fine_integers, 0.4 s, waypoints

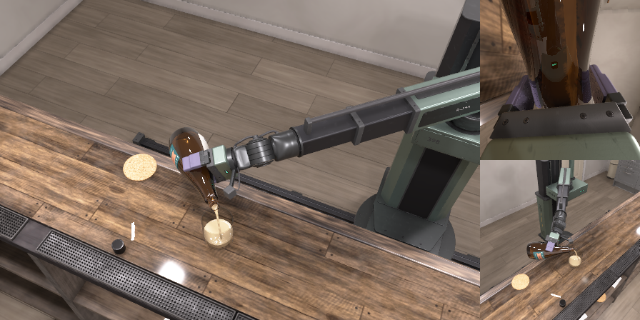R 615 -633 1087, 48 -81 -32, 28 -21 94, 86. Camera 1246 -190 2129, -55 -27 -79, -42 91 -1
61452,-63325,108651,18053,6247,2722,8638

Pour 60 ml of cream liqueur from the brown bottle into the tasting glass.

61425,-63285,108985,17897,6303,2573,7689
